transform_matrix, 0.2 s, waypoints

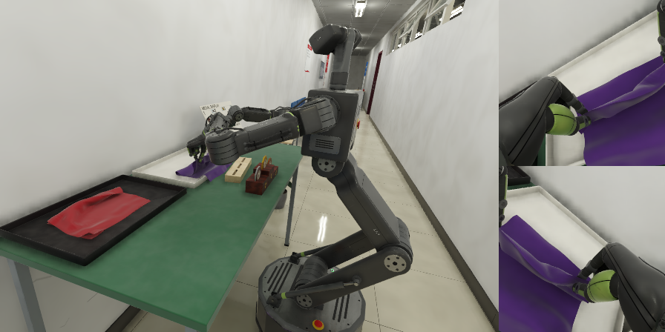R 591 -6 857, 0 16 -99, 94 34 6, 0, tips 15 38 125, 16 53 126, 6 45 63, -11 43 56, -22 42 51. L 546 164 860, 8 -13 -99, -98 -17 -6, 0, tips 15 -40 125, 16 -55 126, 6 -45 63, -10 -43 56, -22 -42 51. Base. Camera -123 1083 1235, 39 -86 -33, -90 -43 6
right matrix: -0.347 0.938 0.005 0.591 0.926 0.342 0.160 -0.006 0.148 0.060 -0.987 0.857; gripper: 0.000; thumb: 0.015 0.038 0.125; index: 0.016 0.053 0.126; middle: 0.006 0.045 0.063; ring: -0.011 0.043 0.056; little: -0.022 0.042 0.051
left matrix: 0.161 -0.984 0.080 0.546 -0.976 -0.170 -0.132 0.164 0.144 -0.057 -0.988 0.860; gripper: 0.000; thumb: 0.015 -0.040 0.125; index: 0.016 -0.055 0.126; middle: 0.006 -0.045 0.063; ring: -0.010 -0.043 0.056; little: -0.022 -0.042 0.051
base: 0.000 0.000 0.000

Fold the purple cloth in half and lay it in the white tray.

right matrix: -0.322 0.947 -0.003 0.581 0.935 0.318 0.155 -0.008 0.148 0.047 -0.988 0.845; thumb: 0.016 0.054 0.120; index: 0.019 0.038 0.120; ring: -0.011 0.043 0.055
left matrix: 0.138 -0.989 0.056 0.539 -0.980 -0.144 -0.136 0.164 0.143 -0.036 -0.989 0.850; thumb: 0.016 -0.055 0.120; index: 0.018 -0.040 0.121; middle: 0.006 -0.044 0.063; little: -0.022 -0.041 0.051
